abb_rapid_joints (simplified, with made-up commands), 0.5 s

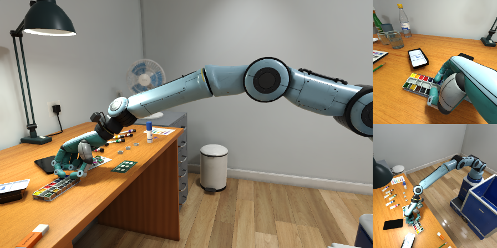R joints -92 56 7 46 45 37 -16, 85 982 11, -55 -1 -84, -1 100 0, 9, tips 21 36 128, 21 75 130, 7 52 86, -12 48 76, -26 47 66. Camera -373 477 328, 93 27 -25, 28 -96 -1
MoveAbsJ [-91.6,56.1,7.3,46.1,44.8,37.2,-16.1], v10, fine, tool0;
g_MoveTo 9.3;
Set_thumb [20.8,36.3,128.1];
Set_index [20.8,75.1,130.1];
Set_middle [7.2,51.8,86.1];
Set_ring [-11.7,47.9,76.3];
Set_little [-25.9,46.7,66.3];

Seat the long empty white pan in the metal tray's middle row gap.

MoveAbsJ [-91.4,55.0,6.9,46.5,44.6,38.2,-15.4], v10, fine, tool0;
g_MoveTo 20.3;
Set_thumb [19.9,27.7,129.2];
Set_index [19.8,83.9,129.2];
Set_middle [7.2,51.8,88.1];
Set_ring [-11.7,47.9,78.3];
Set_little [-25.3,46.4,71.0];
